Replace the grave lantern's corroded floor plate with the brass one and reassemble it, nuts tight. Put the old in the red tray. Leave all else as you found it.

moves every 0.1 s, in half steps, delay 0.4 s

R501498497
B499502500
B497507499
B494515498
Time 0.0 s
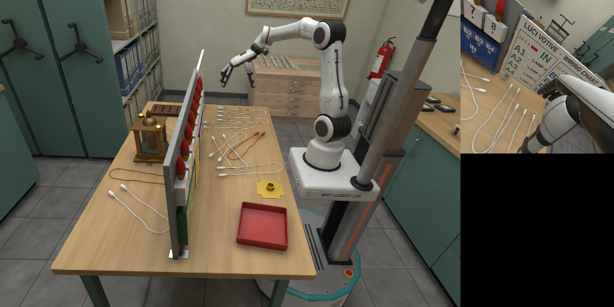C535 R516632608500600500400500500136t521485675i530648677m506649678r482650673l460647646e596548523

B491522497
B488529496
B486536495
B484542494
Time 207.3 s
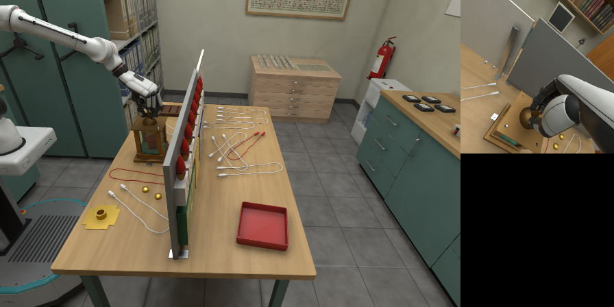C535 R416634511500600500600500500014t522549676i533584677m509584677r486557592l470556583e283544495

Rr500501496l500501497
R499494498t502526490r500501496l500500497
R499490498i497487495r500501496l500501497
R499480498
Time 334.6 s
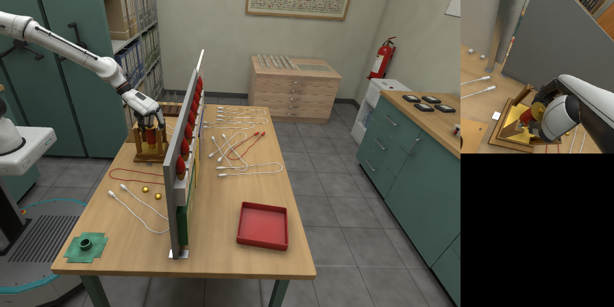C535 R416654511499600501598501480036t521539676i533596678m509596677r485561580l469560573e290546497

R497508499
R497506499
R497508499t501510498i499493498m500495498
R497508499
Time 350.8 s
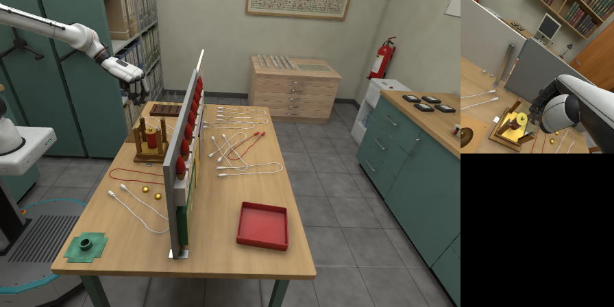C535 R406620513510599503599490494000t521556676i534577678m509576678r486561579l469559572e266541493

R499498498
hold
hold
hold
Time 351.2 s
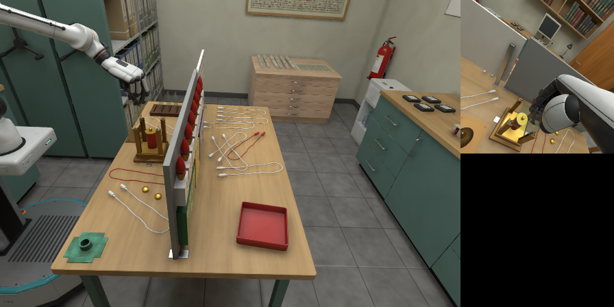C535 R406620513510599503599490494000t521556676i534577678m509576678r486561579l469559572e266541493

R501500497504494500500
R501500495507490500500
R501498495507490500500
R502498496504490500500
R502500499503490498500t502514496i498492497m499494497
R502500499503490498500
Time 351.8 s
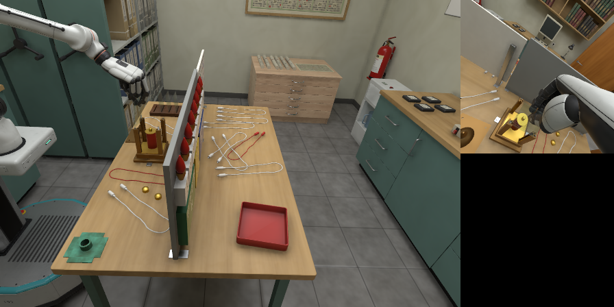C535 R406621513510599505600491497000t521556676i534577678m509576677r486561579l469559572e266541493

R502500499503490501500
R503500498503490501500
R499498498502500499500
R495500499502508499500
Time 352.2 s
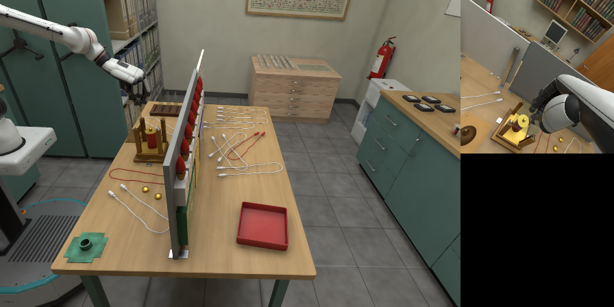C535 R407620513509599508599490504000t521556676i533577678m509576677r486561579l469559572e267541493

R496500500502508499500
hold
hold
R495498499
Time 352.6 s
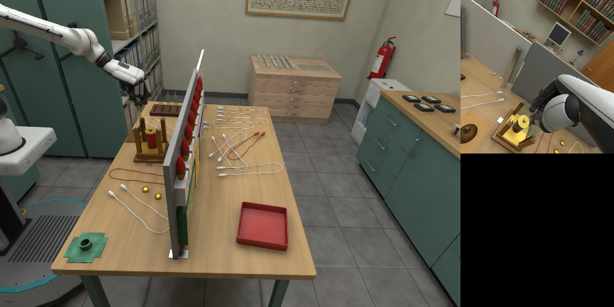C535 R407621513509599509599491507000t521556677i533578678m508576677r486561579l469559572e268541493

R491500496497502499500
R485504495495504499500
R485510495493506500500
R490516495490504499500
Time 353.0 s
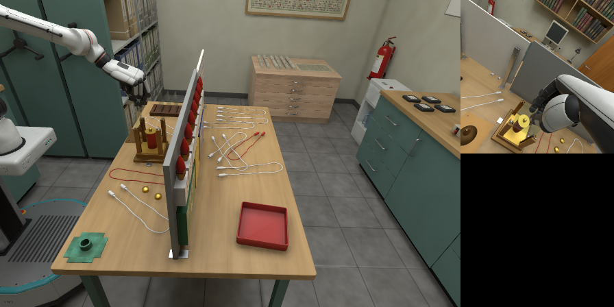C535 R407621513509599509599491504000t521556677i533577678m508576677r486561579l469559572e267541493

R495522496488502500500
R498538497491500501500
R499554498
R498566497
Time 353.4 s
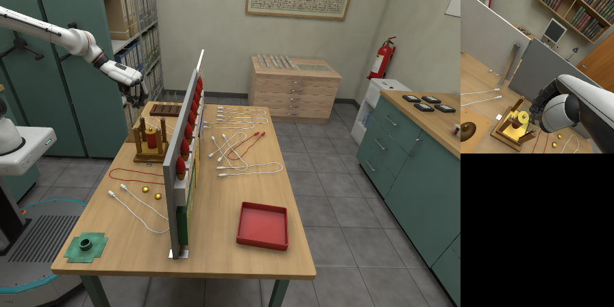C535 R404623511510599504600490502000t521556677i533577678m508576678r486561579l469559572e265541493

R496568498
R496564498
R499560498
R499542498
